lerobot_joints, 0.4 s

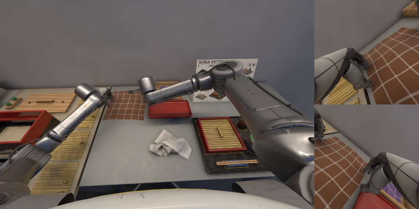R joints 78 27 -96 98 35 -66 101, 665 61 899, 2 3 -100, 99 10 3, 41, tips 14 22 134, 25 79 135, 7 80 135, -11 80 131. L joints 24 43 -29 104 28 -67 37, 674 314 863, 5 -2 -100, -100 7 -5, 41, tips 14 -22 135, 25 -79 135, 7 -80 136, -11 -80 131. Torso joints 759. Base. Head -3 50. Camera 133 -2 1453, 64 -3 -77, -5 -100 0
{"right_j1.pos": 78.4, "right_j2.pos": 27.1, "right_j3.pos": -95.7, "right_j4.pos": 97.8, "right_j5.pos": 35.4, "right_j6.pos": -66.4, "right_j7.pos": 101.1, "right_grip.pos": 40, "right_thumb_x.pos": 13.9, "right_thumb_y.pos": 22.2, "right_thumb_z.pos": 134.1, "right_index_x.pos": 24.8, "right_index_y.pos": 79.3, "right_index_z.pos": 135.4, "right_middle_x.pos": 6.7, "right_middle_y.pos": 79.6, "right_middle_z.pos": 135.1, "right_ring_x.pos": -11.4, "right_ring_y.pos": 80.1, "right_ring_z.pos": 131.0, "left_j1.pos": 24.2, "left_j2.pos": 43.1, "left_j3.pos": -29.2, "left_j4.pos": 104.0, "left_j5.pos": 27.7, "left_j6.pos": -67.3, "left_j7.pos": 37.4, "left_grip.pos": 40, "left_thumb_x.pos": 13.8, "left_thumb_y.pos": -21.6, "left_thumb_z.pos": 134.6, "left_index_x.pos": 24.8, "left_index_y.pos": -78.8, "left_index_z.pos": 135.5, "left_middle_x.pos": 6.6, "left_middle_y.pos": -79.5, "left_middle_z.pos": 135.5, "left_ring_x.pos": -11.5, "left_ring_y.pos": -80.3, "left_ring_z.pos": 131.1, "t1.pos": 758.8, "forward.pos": 0.0, "left.pos": 0.0, "turn_left.pos": 0.0, "pan.pos": -2.9, "tilt.pos": 50.0}

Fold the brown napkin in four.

{"right_j1.pos": 75.7, "right_j2.pos": 20.7, "right_j3.pos": -95.6, "right_j4.pos": 93.3, "right_j5.pos": 33.5, "right_j6.pos": -73.9, "right_j7.pos": 109.1, "right_grip.pos": 39, "right_thumb_x.pos": 14.1, "right_thumb_y.pos": 22.1, "right_thumb_z.pos": 134.1, "right_index_x.pos": 24.8, "right_index_y.pos": 79.0, "right_index_z.pos": 136.0, "right_middle_x.pos": 6.6, "right_middle_y.pos": 79.7, "right_middle_z.pos": 135.0, "right_ring_x.pos": -11.4, "right_ring_y.pos": 79.4, "right_ring_z.pos": 131.0, "left_j1.pos": 24.2, "left_j2.pos": 43.2, "left_j3.pos": -29.3, "left_j4.pos": 103.8, "left_j5.pos": 28.2, "left_j6.pos": -66.9, "left_j7.pos": 36.9, "left_grip.pos": 40, "left_thumb_x.pos": 14.1, "left_thumb_y.pos": -21.7, "left_thumb_z.pos": 134.6, "left_index_x.pos": 24.8, "left_index_y.pos": -78.7, "left_index_z.pos": 135.5, "left_middle_x.pos": 6.6, "left_middle_y.pos": -79.5, "left_middle_z.pos": 135.5, "left_ring_x.pos": -11.4, "left_ring_y.pos": -80.3, "left_ring_z.pos": 131.1, "t1.pos": 758.9, "forward.pos": 0.2, "left.pos": -0.1, "turn_left.pos": 0.0, "pan.pos": -2.8, "tilt.pos": 50.0}
